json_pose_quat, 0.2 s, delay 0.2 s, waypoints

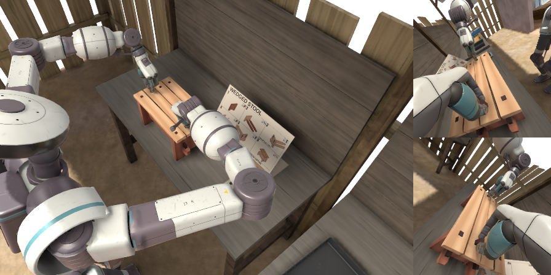R 618 159 229, 23 0 -97, 9 100 3, 2, tips 22 41 153, 25 71 156, 9 56 78. L 618 458 227, 0 -4 -100, -11 99 -4, 1, tips 21 -43 153, 24 -74 155, 9 -56 79. Base. Camera 123 -634 1323, 37 48 -79, 79 -62 0
{"right": {"position": [0.618, 0.159, 0.229], "rotation": [0.118, 0.048, 0.992, 0.008], "gripper": 0.002, "thumb": [0.022, 0.041, 0.153], "index": [0.025, 0.071, 0.156], "middle": [0.009, 0.056, 0.078]}, "left": {"position": [0.618, 0.458, 0.227], "rotation": [0.001, 0.057, -0.998, 0.021], "gripper": 0.001, "thumb": [0.021, -0.043, 0.153], "index": [0.024, -0.074, 0.155], "middle": [0.009, -0.056, 0.079]}, "base": [0.000, 0.000, 0.000]}

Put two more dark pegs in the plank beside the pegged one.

{"right": {"position": [0.618, 0.159, 0.230], "gripper": 0.013, "thumb": [0.022, 0.034, 0.153], "index": [0.023, 0.081, 0.155], "middle": [0.009, 0.055, 0.083]}, "left": {"position": [0.618, 0.458, 0.229], "rotation": [-0.001, 0.054, -0.998, 0.012], "gripper": 0.011, "thumb": [0.022, -0.036, 0.153], "index": [0.023, -0.081, 0.155], "middle": [0.009, -0.054, 0.083]}, "base": [0.000, 0.001, 0.000]}
